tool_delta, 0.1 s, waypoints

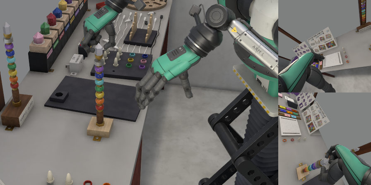R -99 649 1212, -1 100 1, -86 0 -51, 17, tips 17 24 106, 17 69 107, 7 43 74, -10 41 66, -22 40 58. L 80 576 868, 0 100 0, 97 0 23, 96, tips 15 12 123, 21 -106 124, 4 -106 125, -13 -107 122, -28 -104 102. Base. Camera 1751, 2 55 84, 100 -4 0

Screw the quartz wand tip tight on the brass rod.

R500504500499501435501t500500500i500501501m500500500r500499500l500500501 L500499501
